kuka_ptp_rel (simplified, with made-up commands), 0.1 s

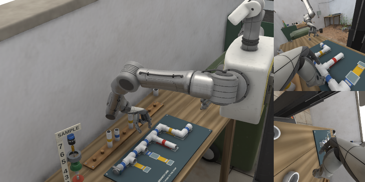R joints 31 92 -104 128 61 15 -77, 327 -364 74, 58 14 -80, -25 97 0, 37, tips 13 14 134, 17 88 135, 7 47 80, -11 43 72. L joints 89 16 -145 64 12 57 68, 527 11 97, -35 16 -92, 41 91 0, 29, tips 14 -20 134, 16 -82 136, 7 -47 80, -11 -44 71. Torso joints 922. Base. Camera -135 1336 1245, 40 -75 -52, -89 -45 -4

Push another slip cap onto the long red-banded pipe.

R: PTP_REL {A1 -2.83, A2 0.18, A3 -1.84, A4 -2.38, A5 -3.10, A6 6.19, A7 -2.90}
R: GRIP(36.3)
L: PTP_REL {A1 -1.19, A2 1.77, A3 2.52, A4 0.53, A5 -1.85, A6 -2.11, A7 2.96}
L: GRIP(28.8)
SET_torso({t1 1.8})
